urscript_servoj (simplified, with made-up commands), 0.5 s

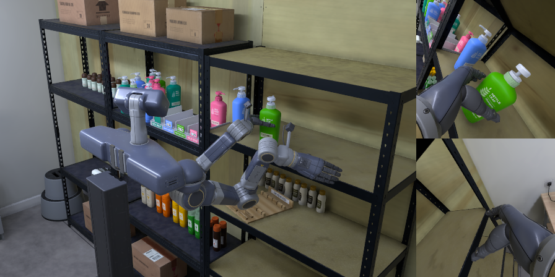R joints 5 72 33 109 -29 -97 44, 502 -480 488, 88 4 -48, 4 -100 0, 96, tips 15 -12 123, 21 106 124, 4 106 126, -12 106 122, -28 105 102. L joints -61 77 21 62 -89 -75 121, 619 -96 534, 94 -25 -22, -26 -97 0, 96, tips 15 12 123, 21 -102 125, 4 -106 125, -12 -106 122, -28 -103 103. Torso joints 830. Base. Camera -727 -1216 1139, 62 69 -37, 74 -67 0
right: servoj([0.0937, 1.2541, 0.5784, 1.9089, -0.5117, -1.6911, 0.7601])
right: rq_move(0)
right: set_thumb([0.015, -0.012, 0.123])
right: set_index([0.021, 0.106, 0.124])
right: set_middle([0.004, 0.106, 0.126])
right: set_ring([-0.012, 0.106, 0.122])
right: set_little([-0.028, 0.105, 0.102])
left: servoj([-1.0610, 1.3488, 0.3713, 1.0796, -1.5462, -1.3070, 2.1094])
left: rq_move(0)
left: set_thumb([0.015, 0.012, 0.123])
left: set_index([0.021, -0.102, 0.125])
left: set_middle([0.004, -0.106, 0.125])
left: set_ring([-0.012, -0.106, 0.122])
left: set_little([-0.028, -0.103, 0.103])
set_torso([0.830])
set_base([0.000, 0.000, 0.0000])

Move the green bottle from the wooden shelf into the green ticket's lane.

right: servoj([0.0944, 1.2546, 0.5789, 1.9096, -0.5110, -1.6922, 0.7589])
right: set_ring([-0.013, 0.107, 0.122])
right: set_little([-0.028, 0.105, 0.101])
left: servoj([-1.0101, 1.3979, 0.3643, 0.9530, -1.5491, -1.2966, 2.1765])
left: set_index([0.021, -0.105, 0.124])
left: set_little([-0.028, -0.104, 0.102])
set_base([0.000, 0.000, -0.0002])
